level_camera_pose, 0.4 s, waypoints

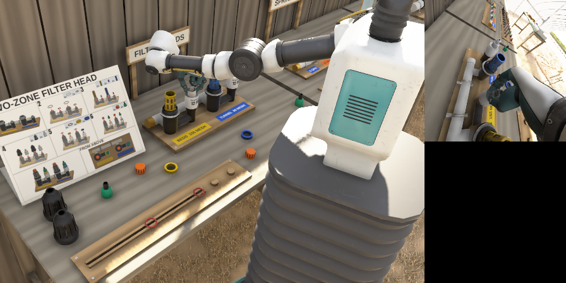R -23 836 1266, 1 100 1, 91 -1 40, 14, tips 17 33 123, 24 56 124, 7 67 126, -10 42 57, -22 42 51. Base. Camera 987, 4 65 76, 100 -6 0
R494709566501600501591499540014t500500500i500500500m500500500r500500500l500500500 B500500500

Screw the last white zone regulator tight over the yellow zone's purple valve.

R495708566501600501589499545015t495496500i500503500m500502500l500500501 B501500500
